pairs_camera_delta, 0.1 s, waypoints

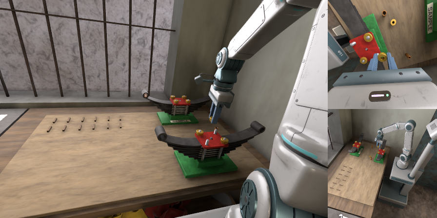R 193 37 610, -11 89 45, 2 -45 89, 26. Base. Camera 462, 11 -89 -44

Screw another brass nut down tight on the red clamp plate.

position x=-20 y=+14 z=-55 rotation rx=+1.0 ry=-12.4 rz=-6.1 grip=-7 | base forward=+0 left=+0 turn_left=+0.0
